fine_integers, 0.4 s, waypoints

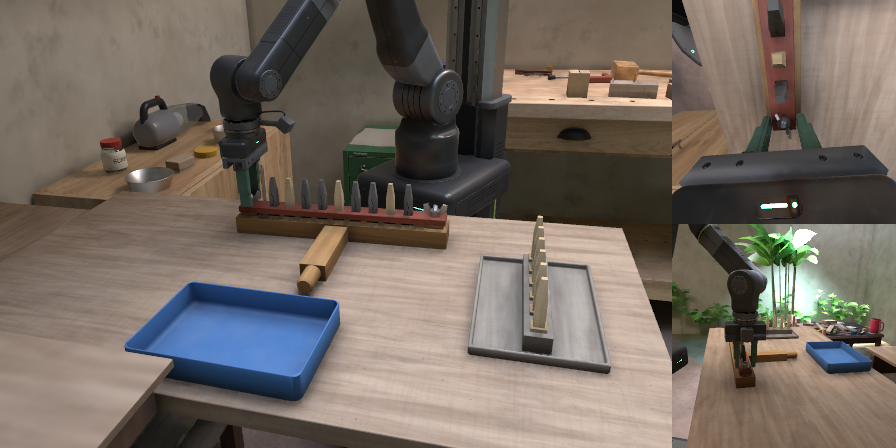R 503 -114 68, 0 0 -100, 89 46 0, 36. Base. Camera 1161 692 469, -68 -61 -41, -65 76 -4
50276,-11403,6809,-16343,-26803,-7,3558,0,0,0

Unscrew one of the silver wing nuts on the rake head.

50304,-11391,6843,-16158,-26931,2,0,-29,16,0
